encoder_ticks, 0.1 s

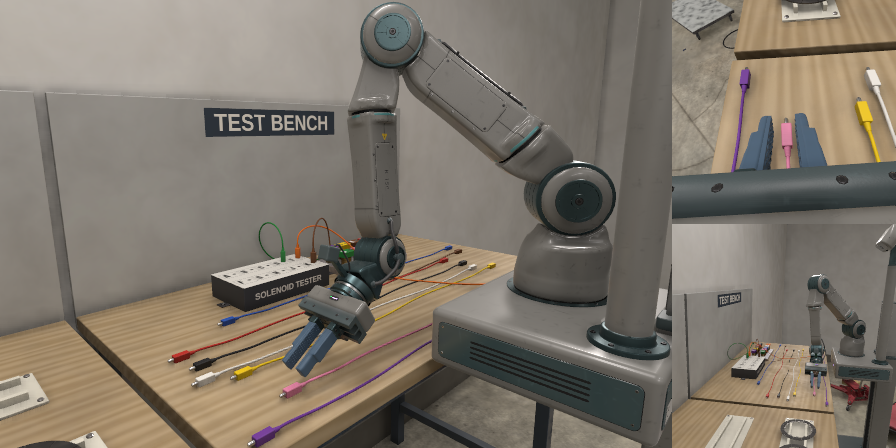R joints -35 44 9 140 137 54 -10, 278 396 46, 0 83 -56, 100 1 2, 21. Torso joints 561. Base. Camera -201 786 377, 70 -69 -20, -70 -71 -1
1649,2544,2155,3645,3608,2660,1937,21,561,0,0,2048

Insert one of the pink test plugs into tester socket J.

1639,2587,2150,3634,3635,2686,1913,16,561,0,0,2048
